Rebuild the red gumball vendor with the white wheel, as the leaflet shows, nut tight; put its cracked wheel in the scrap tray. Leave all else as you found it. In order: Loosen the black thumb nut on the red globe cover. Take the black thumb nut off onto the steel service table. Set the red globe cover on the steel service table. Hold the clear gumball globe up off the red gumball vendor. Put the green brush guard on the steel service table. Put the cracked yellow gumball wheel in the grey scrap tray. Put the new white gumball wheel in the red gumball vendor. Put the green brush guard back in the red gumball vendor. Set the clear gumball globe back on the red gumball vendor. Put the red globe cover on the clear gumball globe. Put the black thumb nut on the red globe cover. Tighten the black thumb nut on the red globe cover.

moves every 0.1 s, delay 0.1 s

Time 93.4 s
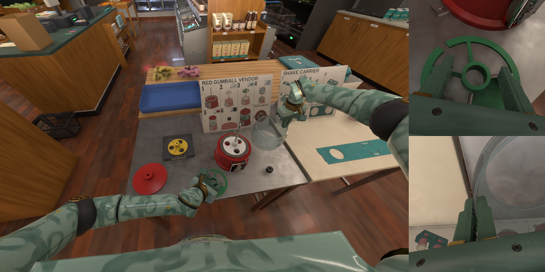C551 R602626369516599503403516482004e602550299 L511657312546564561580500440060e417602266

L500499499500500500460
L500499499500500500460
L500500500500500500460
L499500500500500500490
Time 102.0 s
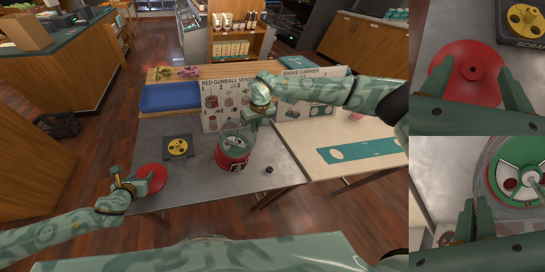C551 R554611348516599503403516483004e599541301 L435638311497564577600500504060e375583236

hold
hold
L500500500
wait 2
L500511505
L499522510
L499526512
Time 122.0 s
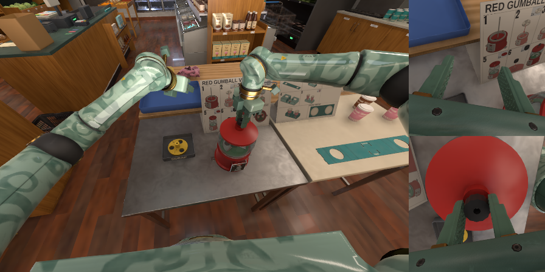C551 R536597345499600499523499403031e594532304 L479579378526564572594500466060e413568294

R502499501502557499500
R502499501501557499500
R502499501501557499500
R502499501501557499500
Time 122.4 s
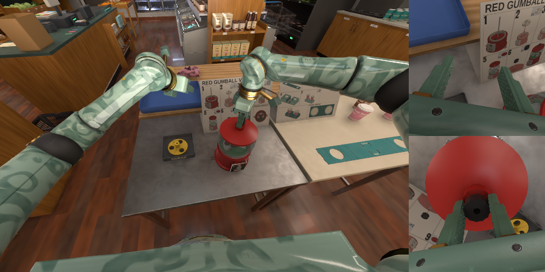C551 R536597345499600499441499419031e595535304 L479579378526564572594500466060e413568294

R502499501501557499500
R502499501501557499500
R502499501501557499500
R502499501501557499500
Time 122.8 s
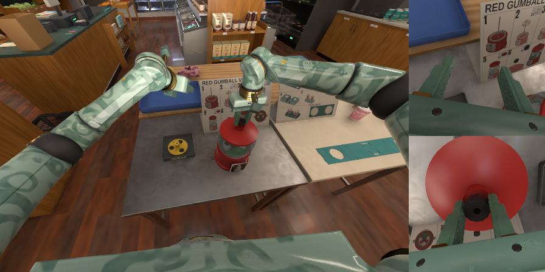C551 R536597345499600499400499492031e595539304 L479579378526564572594500466060e413568294

R502499501501557499500
R502499501501558499500
R502499501501557499500
R502499501500557499500
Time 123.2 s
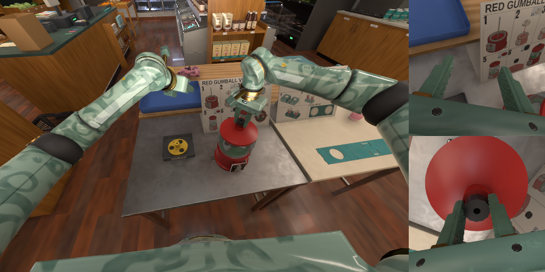C551 R536597345499600500429499571031e596544304 L479579378526564572594500466060e413568293

R502499501500558499500
R502499501500557499500e497514500
R502499501500557499500
R502499501500557499500
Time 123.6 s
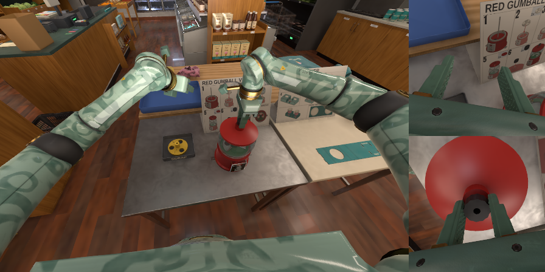C551 R536597345500600500508500600031e595549303 L479579377526564572594500466060e413568293

R502499501500557500500
R502499501501556500500
R502499501501554500500
R502499501501551500500e493521498
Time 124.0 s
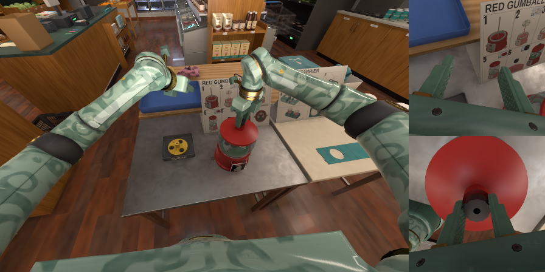C551 R536597345500600500581500559031e594554303 L479578377526564572594500466060e413568293

R502499501501535500500
R502499501501515500500
hold
hold
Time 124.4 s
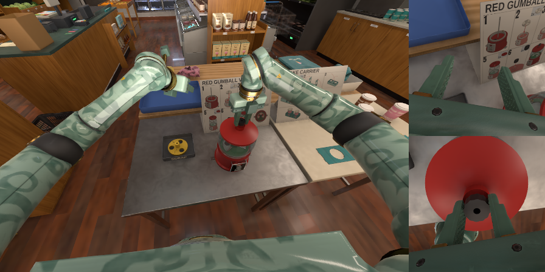C551 R536597345500600499598500522031e591561302 L479578377526564572594500466060e413568294

R502499501501500500515
hold
hold
R501499500
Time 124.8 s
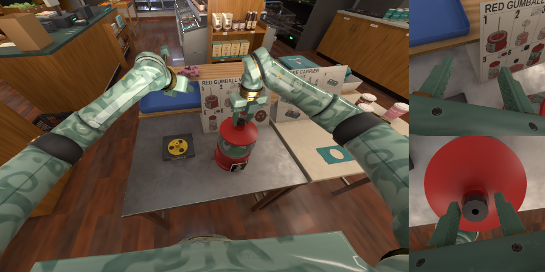C551 R536597345500600500598500522046e591562302 L479578377526564572594500466060e413568293

R500499500500499500500
R500499500500483500500
R500500499500460499500
R500500499500447499500
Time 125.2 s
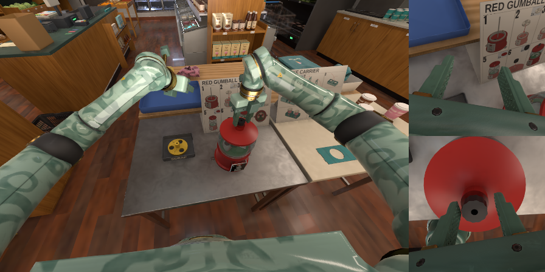C551 R537597345500600500592500540046e592561302 L479578377526564572594500466060e413568293

R500499499499443500500e506477503
R500499499499443500500
R500499500500444500500
R500500499499444500500
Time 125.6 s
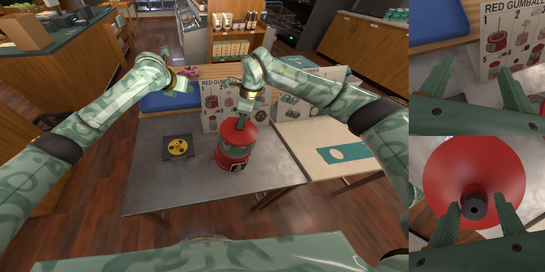C551 R537597345500600500529500596046e594552303 L479578378526564572594500466060e413568293

R500499499499444500500
R500499500500444500500
R500499499500444500500
R500499499500444500500
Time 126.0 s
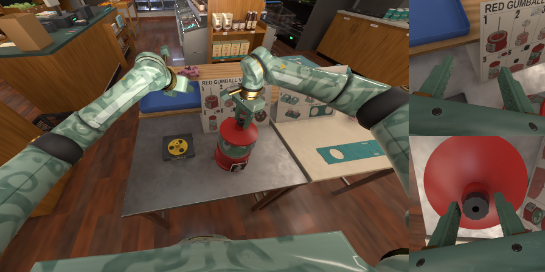C551 R536597345500600500446500584046e595547304 L479578377526564572594500466060e413568293

R500499499499444500500
R500500499499444500500
R500500500500444500500
R500499500500443500500
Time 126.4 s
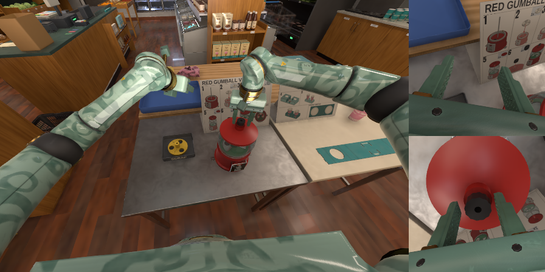C551 R536597345500600500401500515046e595541304 L479578377526564572594500466060e413568293

R500499499499443500500
R499499499499443500500
R500499500500444500500
R500499500500444500500
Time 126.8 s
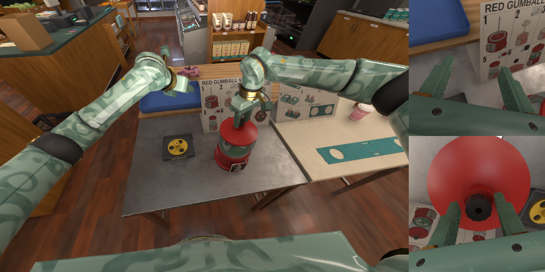C551 R536597345500600500425500434046e595537304 L479578377526564572594500466060e413568293

R500499499499444500500
R500500499499444500500
R500499499500444500500
R500499499500443500500
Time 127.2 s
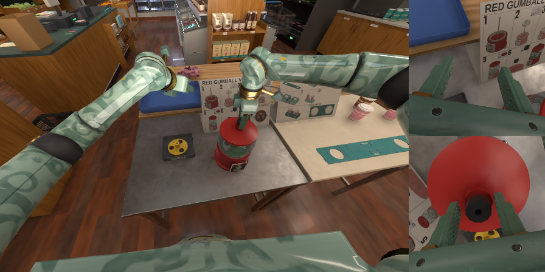C551 R536597345500600500501500400046e594533304 L479578377526564572594500466060e413568293

R500499500499443500500
R500500500499443500500
R499500500499444500500
R500499499499443500500
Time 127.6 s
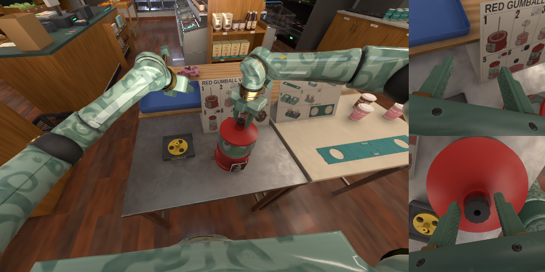C551 R536597345500600500577500436046e594529304 L479578377526564572594500466060e413568293

R500499499500443500500
R500500499500443500500
R500499500500444500500
R500499499499461500500
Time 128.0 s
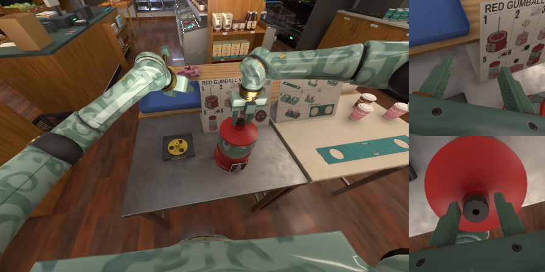C551 R536597345500600500598500518046e593527304 L479578378526564572594500466060e413568293

R500499499500484499500
hold
R500500499500500500500
hold
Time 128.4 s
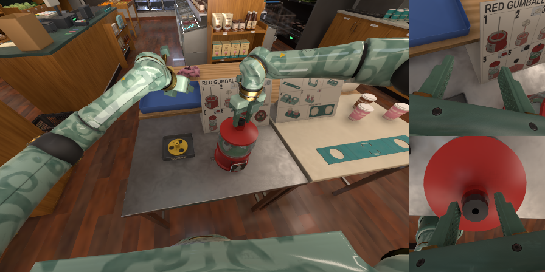C551 R536597345500600500591500541046e593525304 L479578377526564572594500466060e413568293

R500499500500500500460
R500499500500500500460
R500499499500501500460
R501500500500501500490
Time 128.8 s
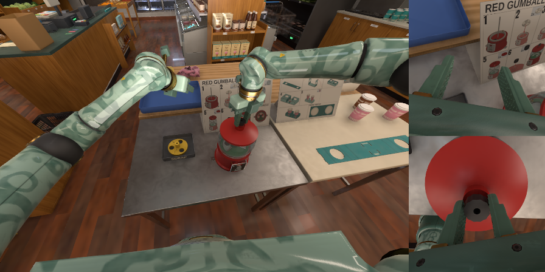C551 R536597345500600500591500541030e593525304 L479578378526564572594500466060e413568294

R501500500500501500490
R501500500500517500490
R501500500500540500500
R502500500501553500500
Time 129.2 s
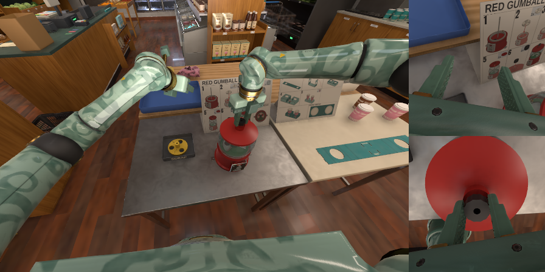C551 R536597345500600500597500523030e593526304 L479578378526564572594500466060e413568294

R502500500501557500500
R501500500501557500500
R501500500501558500500e503510500
R501500500501557500500
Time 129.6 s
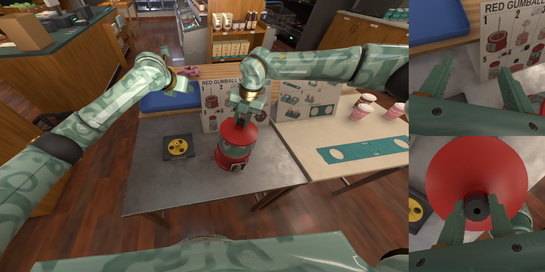C551 R536597345500600499581500442030e593528304 L479578377526564572594500466060e413568293

R501500500501556500500
R501500501501557500500
R501500501501557499500
R502500501501557499500
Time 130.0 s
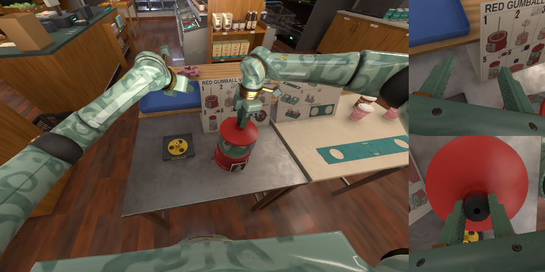C551 R536596345499600499508499400030e594532304 L479578377526564572594500466060e413568294

R502500501501556499500
R502500501501557499500
R502500501501557499500
R502500501501557499500
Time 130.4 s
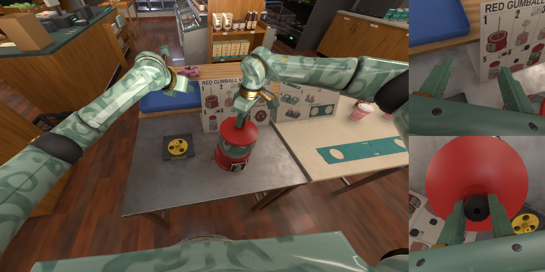C551 R536597345499600499429499429030e595535304 L479578377526564572594500466060e413568294

R502500501501556499500
R502500501501557499500
R502500501501557498500
R502500501501557498500
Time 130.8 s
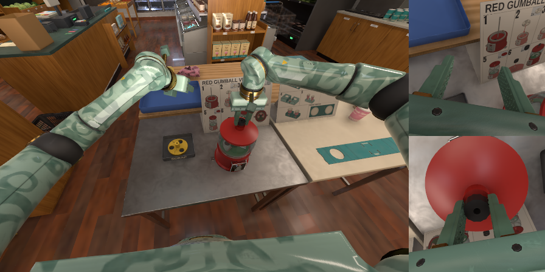C551 R536597345499600499400499508030e596540304 L479578377526564572594500466060e413568294

R502500501501557499500
R502500501501556499500
R502500501500557499500e498513500
R503500501500558499500
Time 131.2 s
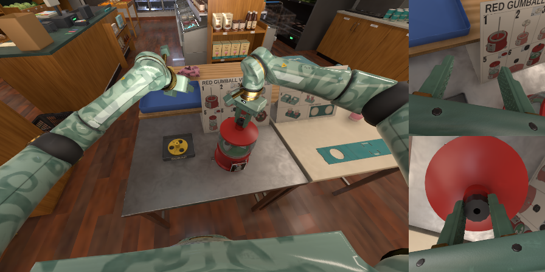C551 R536597345499600500441500581030e596544304 L479578377526564572594500466060e413568294

R503500501500557499500
R503500501500557499500
R503500501500557499500
R503500501500556499500
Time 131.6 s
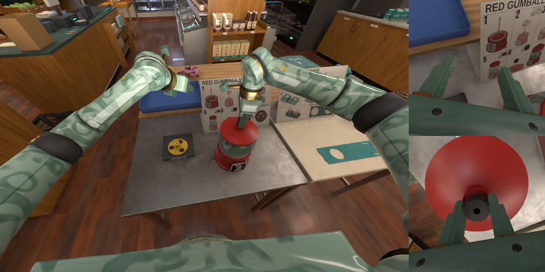C551 R536597345499600500524500597030e595550303 L479578377526564572594500466060e414568294

R503500501500556499500
R503500501500555499500
R503499501501552499500e494519498
R503499501501541500500
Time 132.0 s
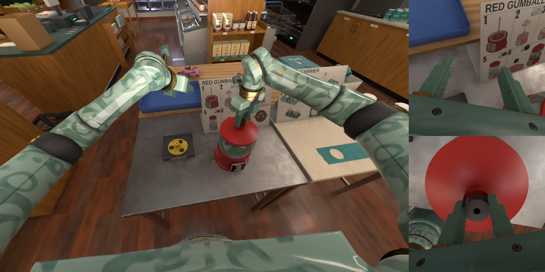C551 R536597345500600500588501548030e594555303 L479578377526564572594500466060e414568294

R502499501500521500500
hold
hold
hold
R503499501500500500516
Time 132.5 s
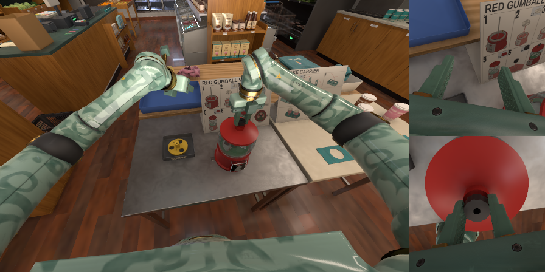C551 R536597345500600499598501521030e591562302 L479578377526564572594500466060e413568294

hold
hold
hold
R499499499501488499500
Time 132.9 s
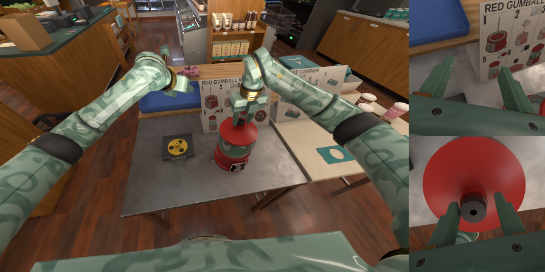C551 R537597345499600499598501521046e591562302 L479578377526564572594500466060e413568293

R499500499501466499500
R500500499500449500500
R500500499499443500500e507479502
R500499499499444500500
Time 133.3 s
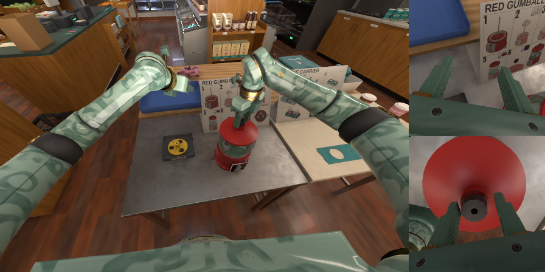C551 R536597345500600500572500570046e592558302 L479578377526564572594500466060e413568293

R500499500499444500500
R500499500500444500500
R500499500500443500500
R500499499500443500500
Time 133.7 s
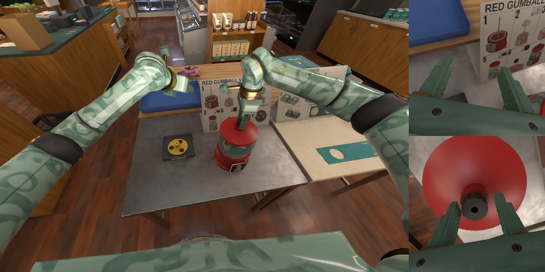C551 R536597345500600500493500600046e594550303 L479578377526564572594500466060e413568293

R500499499500444500500
R500499499499444500500
R500500499499444500500
R500500500500443500500
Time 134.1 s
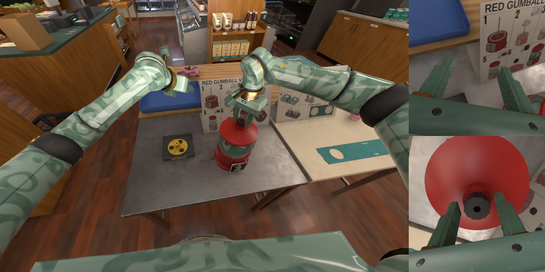C551 R536597345500600500420500560046e595545304 L479578377526564572594500466060e413568293

R500499500500443500500
R500499499500444500500
R500499499500444500500
R500499500500444500500
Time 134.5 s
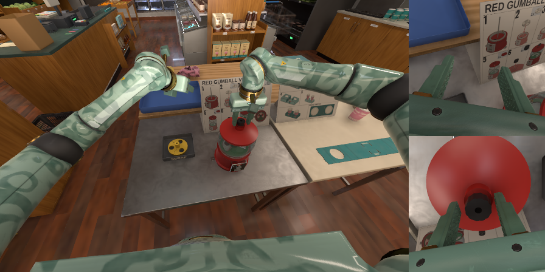C551 R536597345500600500403500477046e595540304 L479578377526564572594500466060e413568293

R500499500499444500500
R500499499499443500500
R500499499500444500500
R500499499500443500500
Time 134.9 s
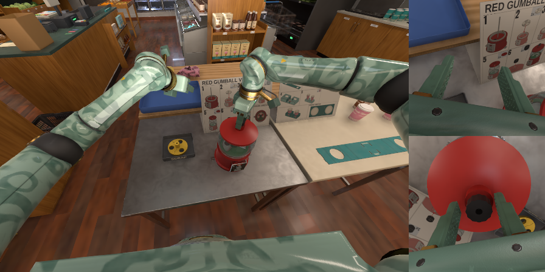C551 R536597345500600500454500411046e595535304 L479578377526564572594500466060e413568293

R500500499499444500500
R499500500499443500500
R499499500500444500500
R500499499500444500500
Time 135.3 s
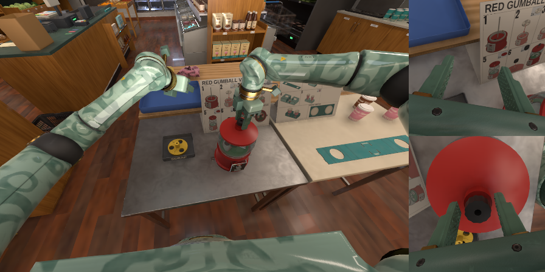C551 R536597345500600500538500407046e594532304 L479578377526564572594500466060e413568293

R500499499499444500500
R500499500499444500500
R500500500500444500500
R500500499500443500500
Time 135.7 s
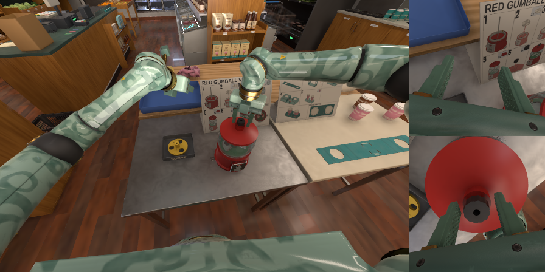C551 R536597345500600500595500468046e593528304 L479578377526564572594500466060e413568293

R500499499499443500500
R500499499499455499500
R500499500500477499500
hold
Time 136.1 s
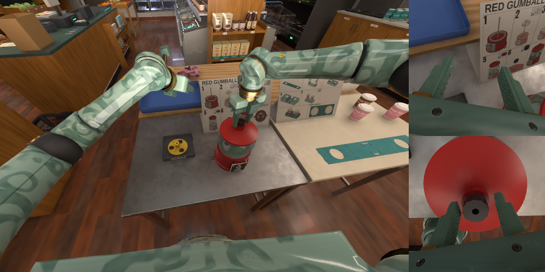C551 R536597345500600500592500539046e593526304 L479578377526564572594500466060e413568293

hold
R500500499500500500460
R500500499500500500460
R500499499500500500460
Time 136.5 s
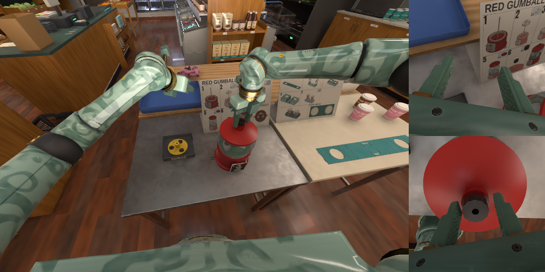C551 R535597345500600500591500542031e592525304 L479578377526564572594500466060e413568294

R501499501500500500490
R501499501501503500490
R501499501501522500490
R501499501501544500500
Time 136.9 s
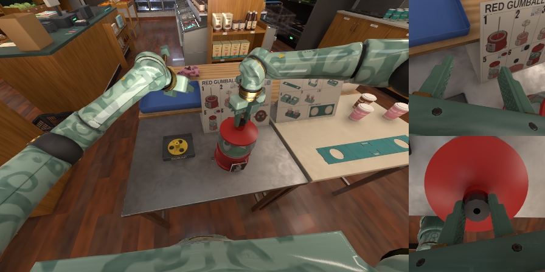C551 R535597345500600500593500536030e592526304 L479578377526564572594500466060e413568294

R501499501501555500500
R501499501501557500500
R502499501501558500500
R502499501501558500500
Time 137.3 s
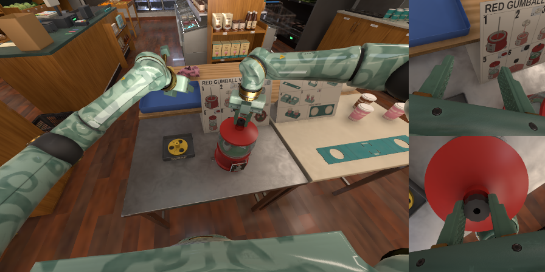C551 R535597345500600499591500457030e593528304 L479578377526564572594500466060e413568293

R502499501501558499500
R502499501501558499500e504510499
R502499501501558499500
R502499501501557499500
